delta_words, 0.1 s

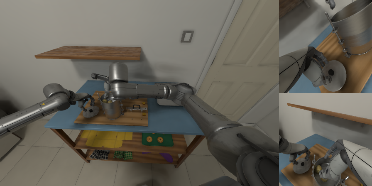R -203 346 440, -42 91 -3, -17 -4 98, 27, tips 13 19 134, 17 78 136, 7 47 75, -10 44 67. L -358 487 458, 1 100 0, -37 1 -93, 41, tips 14 -22 134, 26 -79 135, 7 -80 135, -11 -44 72. Base. Head -14 38. Camera 552, 0 62 79, 100 0 0

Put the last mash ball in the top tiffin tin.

R right 47 cw 2 tipright 2 open 9t499495500i499507500m500500503r500500503 L right 0t500500500i500500500m501500500r500500500 B500500500
